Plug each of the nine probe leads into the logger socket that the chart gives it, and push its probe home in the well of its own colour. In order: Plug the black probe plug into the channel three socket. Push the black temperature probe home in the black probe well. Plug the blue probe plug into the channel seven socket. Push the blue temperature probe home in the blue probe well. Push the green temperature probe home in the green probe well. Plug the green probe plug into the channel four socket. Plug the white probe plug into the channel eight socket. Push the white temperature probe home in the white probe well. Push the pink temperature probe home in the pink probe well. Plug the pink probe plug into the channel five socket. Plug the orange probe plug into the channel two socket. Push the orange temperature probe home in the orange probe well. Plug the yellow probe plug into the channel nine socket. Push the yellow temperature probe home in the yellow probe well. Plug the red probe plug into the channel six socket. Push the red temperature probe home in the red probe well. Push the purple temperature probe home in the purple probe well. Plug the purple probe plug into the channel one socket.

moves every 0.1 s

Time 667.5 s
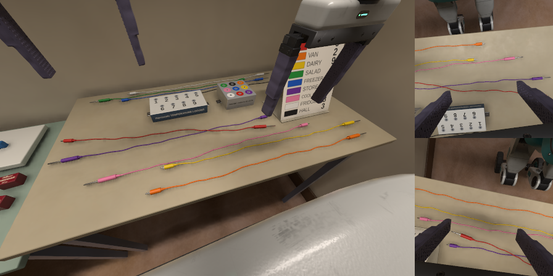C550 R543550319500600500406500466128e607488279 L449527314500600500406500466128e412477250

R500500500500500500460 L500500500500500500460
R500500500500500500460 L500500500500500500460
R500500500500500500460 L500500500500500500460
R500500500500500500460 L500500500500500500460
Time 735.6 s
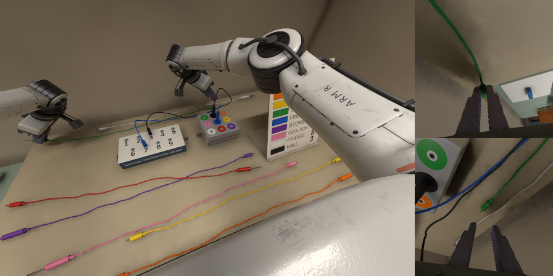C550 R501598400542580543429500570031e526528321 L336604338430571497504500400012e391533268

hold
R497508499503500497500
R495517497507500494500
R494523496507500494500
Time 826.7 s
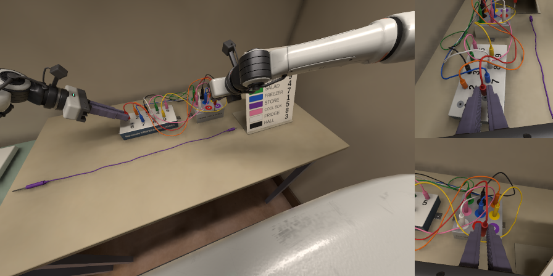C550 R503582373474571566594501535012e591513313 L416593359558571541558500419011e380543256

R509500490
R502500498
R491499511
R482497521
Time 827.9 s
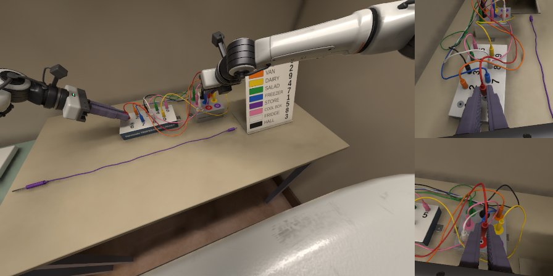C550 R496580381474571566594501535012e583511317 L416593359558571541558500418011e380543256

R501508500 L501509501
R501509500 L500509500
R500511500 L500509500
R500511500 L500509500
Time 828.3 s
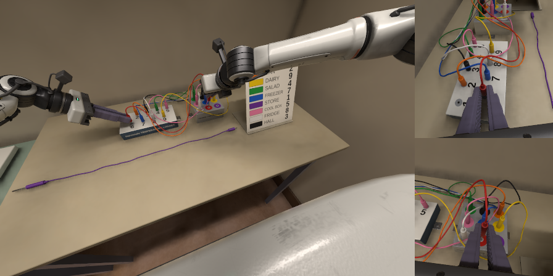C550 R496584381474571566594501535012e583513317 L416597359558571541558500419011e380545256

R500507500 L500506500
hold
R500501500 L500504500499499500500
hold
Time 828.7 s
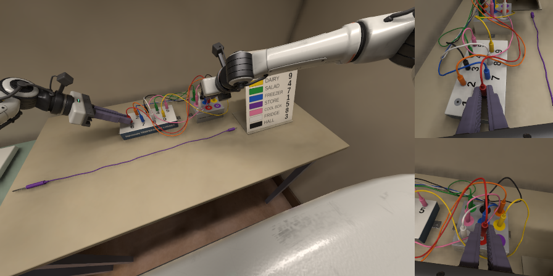C550 R496585381474571566594501535012e583514318 L416598359558570541558500419011e380546256

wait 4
R500501501
hold
hold
hold
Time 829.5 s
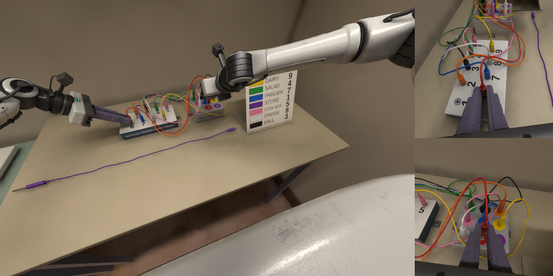C550 R496586382474571566594501535012e583515318 L416598359558570541559499419011e380546256

R500510500 L499511500
R500520500e496508504 L499519499
R500527500500500500500e497509504 L498520499
R500530499 L498521499
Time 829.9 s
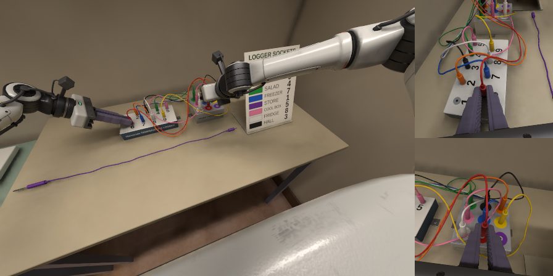C550 R496591382474569567594501535012e581517320 L416600360559569543559500419011e380548257

R501528499 L498520499
R501525498
L498517498497501502500
R502524498 L498516499
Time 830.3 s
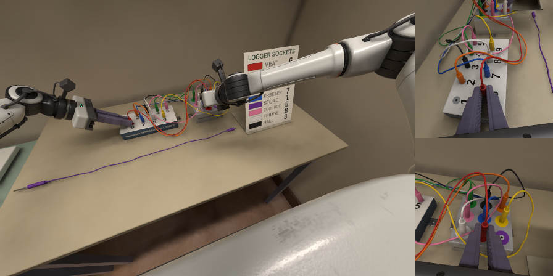C550 R496593383473566570594501535012e581520321 L415600360559568543559500419011e380548257

R501515499 L499508500
R501507500 L500500500
R501505500 L501498500
hold
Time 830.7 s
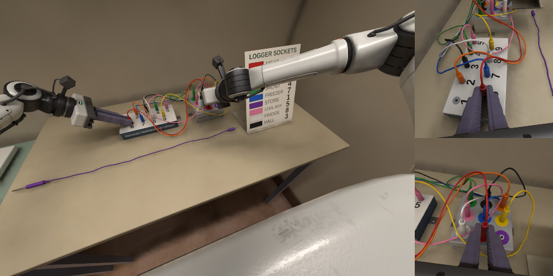C550 R496592382474569567594501535012e582518319 L416600359558570541558499419011e381547256

L500498500
hold
R500505500498500500510 L500498500500500500510
R500504500498500500506 L500499500500500500507
R501502500 L500500500
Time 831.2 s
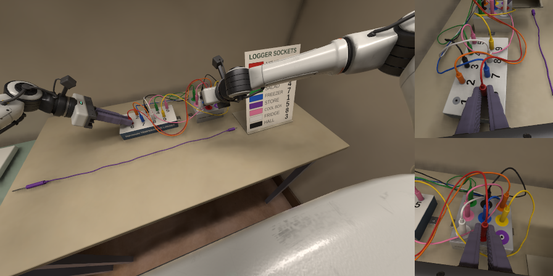C550 R497593381474570567594501535021e582519319 L416600359558570541558500419022e381547257

hold
hold
hold
hold
hold
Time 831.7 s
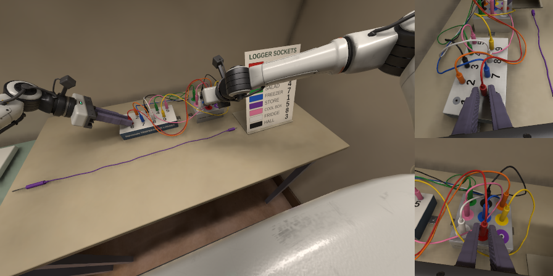C550 R497593382474571566594501535018e582518319 L416600359558570541558499419018e381547256

hold
R502490492500500499503e502491497 L494490495500500500503
R503478483499499498500e507484493 L487477491500500501500
R498463477496495497500e509476489 L486460489499500503500
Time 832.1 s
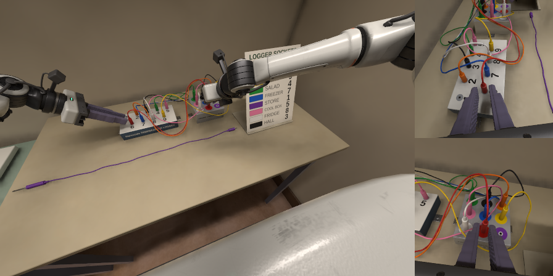C550 R497587377474572565593500537018e584515318 L412593356557571541558500419021e379544254

R491456473491489495500e506472487 L489450488497501505500
R484463465486483492500e498474490 L485449477492503511500
R480477457482478489500e490480496 L478456464488504518500
R484487454481475487500 L470471453485505524500
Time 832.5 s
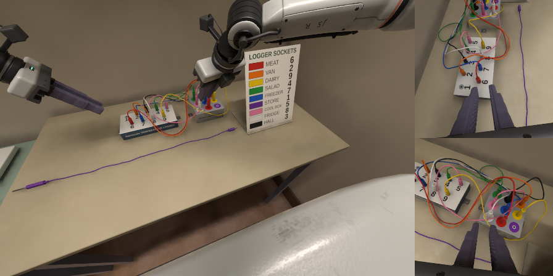C550 R491573361471587540580499561021e583505314 L405573344543586529555501416021e376529252

R493493454482474485500 L462487447482506528500
R503497458484474483500 L457497445482506529500e500471491
R511500463485474482500 L453500446482506529500e499476488
R519501470487475481500 L449501448483506530500
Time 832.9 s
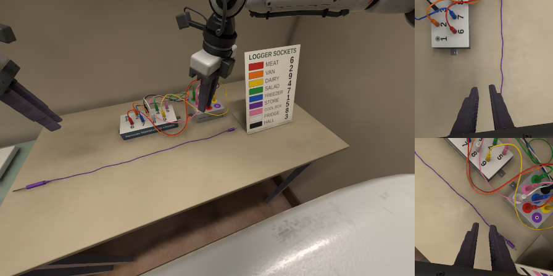C550 R493571343486599509550499587021e576502315 L386571321503600502547501412021e376517246

R526501479489475480500 L448502451484507531500
R531501489492475478500 L449504455485506531500
R533501497494475478500 L451508461486506530500e499490491
R534501507496475477500 L457521468487505526500e500493495
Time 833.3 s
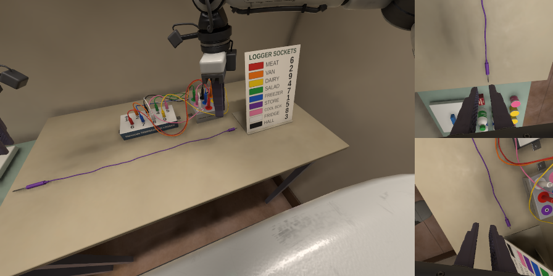C550 R507572340517599498514500599021e568501317 L364573303459590484539501408021e374512241

R534502517498475477500 L466533476489504522500
R530506526500476478500 L480543487494503514500
R526511532502477479500 L493547495
R520520536504478480500e477506504 L499542498499500501500
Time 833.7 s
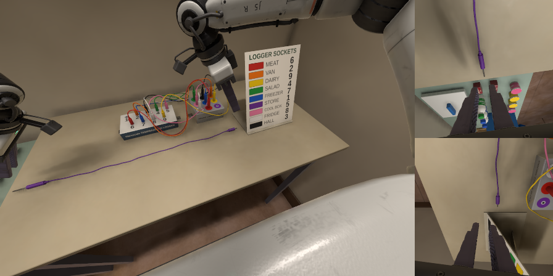C550 R519575351547588510478500598021e559502319 L357592297444580479536500407021e373517242

R514529536505481483500 L500533499
R508539525504488489500 L500519500
R503545512502494495500
R500542504
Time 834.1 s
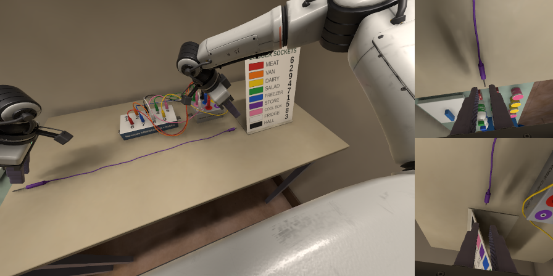C550 R522592360557580522463501593021e551509322 L357598297444580478536500407021e373521244

R499533501
R500518500
R500506500
hold
hold
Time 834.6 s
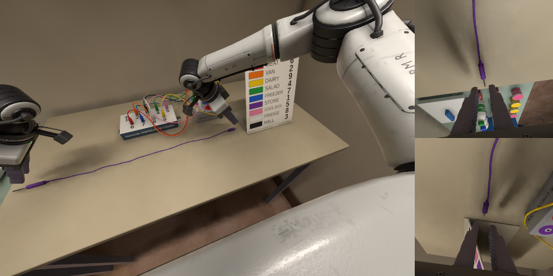C550 R522599361556580522463500593021e549514323 L357598297444580478536500407021e373521244

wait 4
R500499500
hold
hold
hold
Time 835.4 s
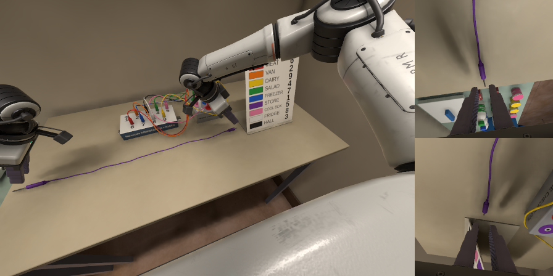C550 R522599361556580522463500593021e549514323 L357598297444580478536500407021e373521244

R498509499502500496500 L501509500499500505500
R497518498504500491500 L502518500497500509500
R497523498504500491500 L502524501496500509500
R498523499503501493500 L501523501497500507500
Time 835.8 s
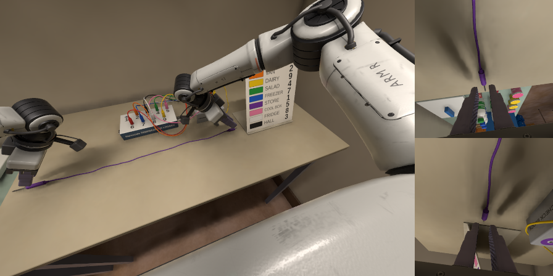C550 R521604360562574525463500593021e542519324 L357603297438574476536500407021e376524250

R500520499 L501520500499500504500
R500516500 L500517500
R500509500 L500510500
hold
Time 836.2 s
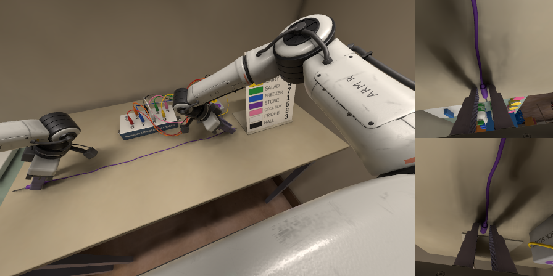C550 R521611360566571525464500593021e538524324 L358611298434570474536500407021e378528253

hold
R500501500500500500479 L500502500500500500479
hold
hold
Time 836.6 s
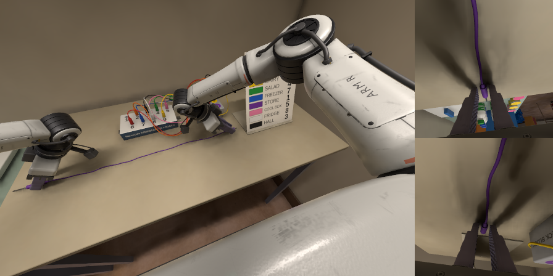C550 R521612360566571525464500593014e538524324 L357611298433570474536500407021e378528254

hold
L500502501
hold
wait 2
R497488498499501502500 L502488502501500498500
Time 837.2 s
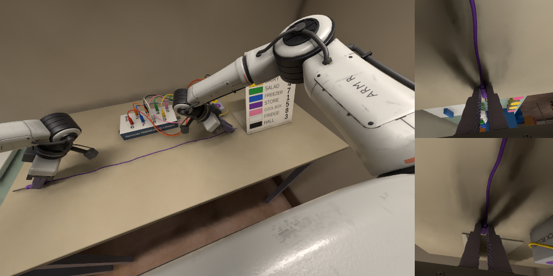C550 R521612360566571526464500593012e538524324 L358611298433570474536500407012e378528254

R493472493498503504500 L504471503501500496500
R487456486497506508500 L508452502502500495500
R481449481497508512500 L512442501503500493500
R468452476496511516500e509472493 L518439502503500490500
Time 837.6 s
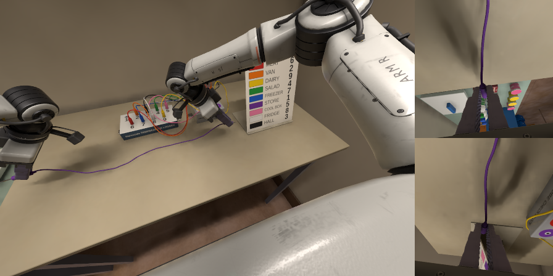C550 R516595354558579518471499596012e544514323 L361593299439576478536501407012e375519247

R456460473495514519500e502479493 L526442501504500486500
R445472475495516522500e497488495 L538450500507500481500e499472480
R436483478497517525500 L551459499509501476500e498477478
R431492484499517526500 L562473499510501472500e494491479
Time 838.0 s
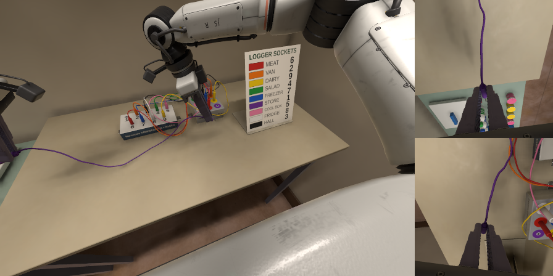C550 R493581343532595502495499600012e542507320 L377571299462592487535501406012e374508238

R428498491500516526500 L569485498510500469500e491502481
R427501500502516525500 L572491498511500468500e489508480
R427502507504516525500 L574492498511501467500e488515481
R428501514506516525500 L571494497510501468500e487521482
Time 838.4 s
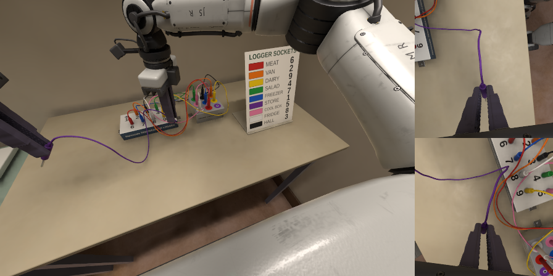C550 R461581342496600501519500598012e536510320 L408565298507600504533501406012e370510229

R429501520507516525500 L565497497509500470500e488522482
R431502526509516524500 L547505497507500478500
R433501532511517523500 L528512498504500486500
R435501536512517523500 L513511500
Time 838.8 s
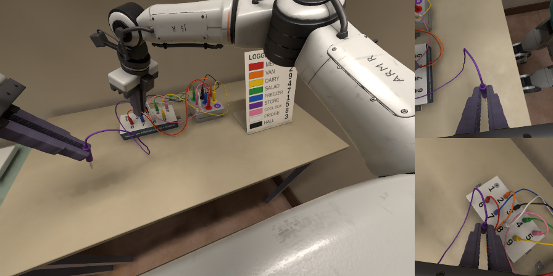C550 R431581352464592517543500590012e528515319 L429566297538592514533500406012e366518223

R439503539513516522500
R448511538514514520500 L500501500500500499500
R459520533513512516500
R476527520508507510500
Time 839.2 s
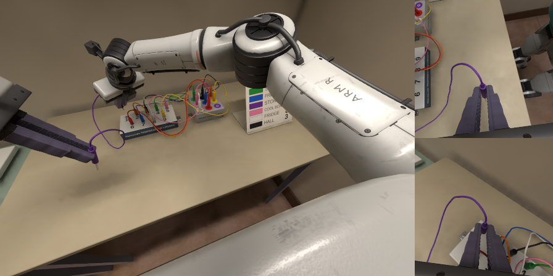C550 R409585367447574541562500579012e515523315 L430567297540590514533500406012e366519223

R491528508
R500518502
R501506500501500500500
hold
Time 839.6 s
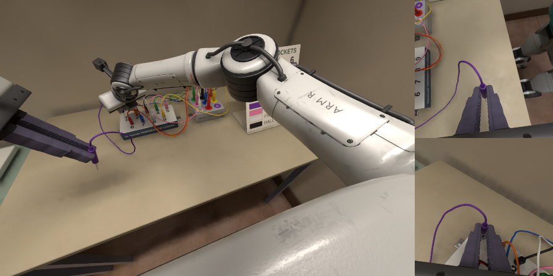C550 R407592369445570545563501577012e513528315 L430567297540590514533500406012e366519223

R500501500
hold
hold
R500501500
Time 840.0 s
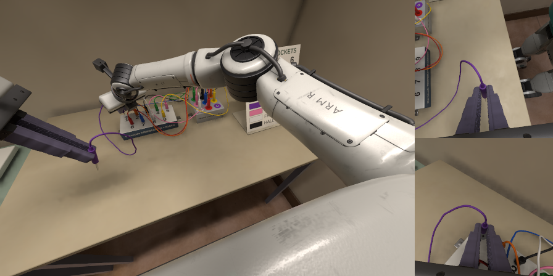C550 R407593369445571545563500577012e513528315 L430567297540590514533500406012e366519223

hold
hold
hold
R501504501
R501508502
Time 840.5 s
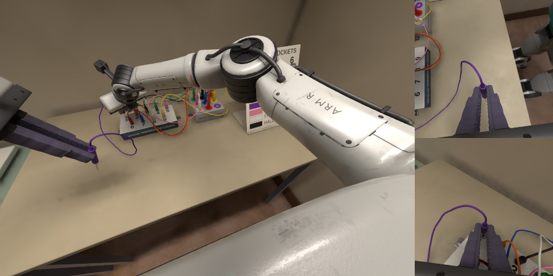C550 R407594369445571545563500577012e513529315 L430567297540591514533500406012e366519223

R501509502
R500508501
R500509500
R500509500
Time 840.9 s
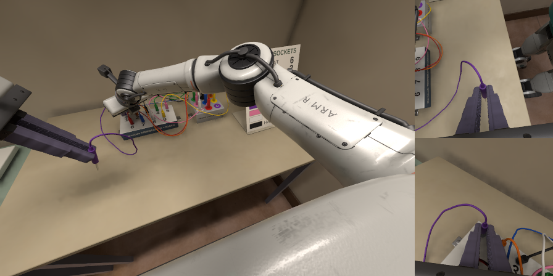C550 R407597370445570545563500577012e512531315 L430567297540591514533500406012e366519223

R500508500499500500500
R500505500
hold
hold
R501511500
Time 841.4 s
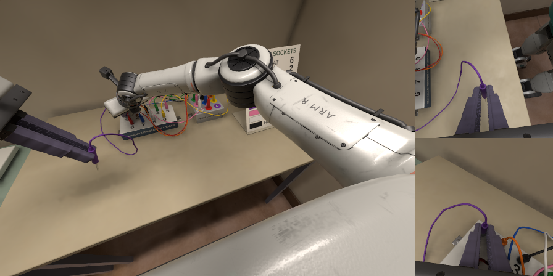C550 R407598370445570545563501577012e512532315 L430567297540591514533500406012e366519223

R502519499
R502521498
R502523498
R502521498 L499502502500500500500
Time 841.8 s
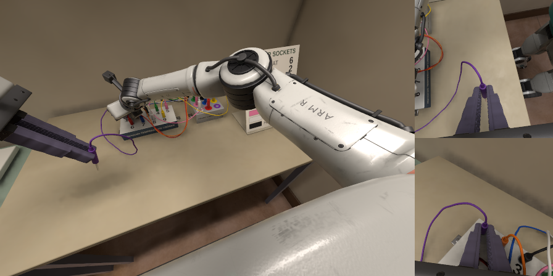C550 R406600370443568546563501577012e512533316 L430567297540591514533500406012e365519224

R503518498
R501510499
R500502500
R500500500
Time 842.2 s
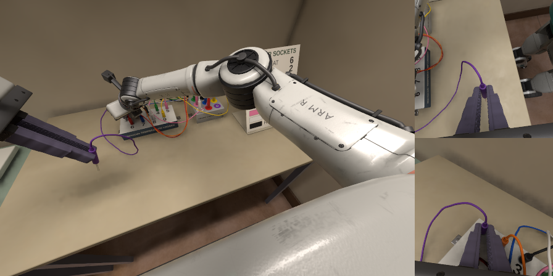C550 R407600370444570545563501577012e512532315 L430568297540591514533500406012e366519223

hold
hold
hold
R500500500500500500510
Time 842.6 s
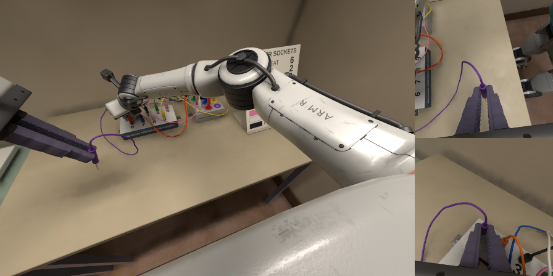C550 R407600370445570545563501577012e512533314 L430567297540591514533500406012e366519223

R500500500500500500506 L500500500
R500501500
hold
hold
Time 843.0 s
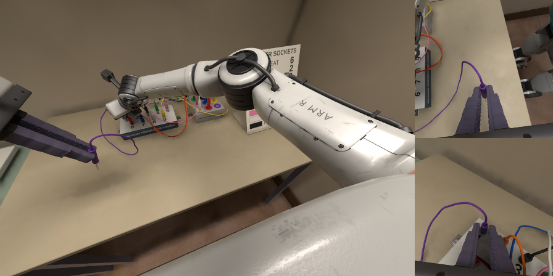C550 R407600370445570545563501577018e512533314 L430567297540591514533500406012e366519223

hold
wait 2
R506489495
R512475490501500499500e515470506
R513458490500500498500e516464504
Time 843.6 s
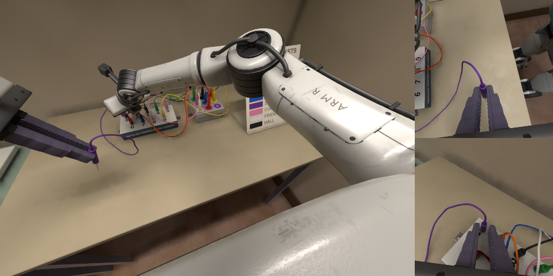C550 R410593367445570545563499577018e515527316 L430567297540591514533500406012e366519223

R513448491e517463502
R527450487497499497500
R544460481496498495500
R556474476496498495500
